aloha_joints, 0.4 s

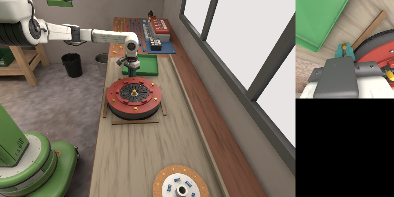R joints -92 66 92 89 -66 -88 -47, 686 321 65, 0 0 -100, 76 -65 0, 13. Torso joints 545. Base. Camera 750 -564 696, 4 73 -68, 100 0 6
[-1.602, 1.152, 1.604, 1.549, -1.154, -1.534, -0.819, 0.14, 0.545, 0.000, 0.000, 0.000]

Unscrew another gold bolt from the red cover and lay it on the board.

[-1.605, 1.146, 1.608, 1.549, -1.147, -1.530, -0.820, 0.26, 0.545, 0.000, 0.000, 0.000]
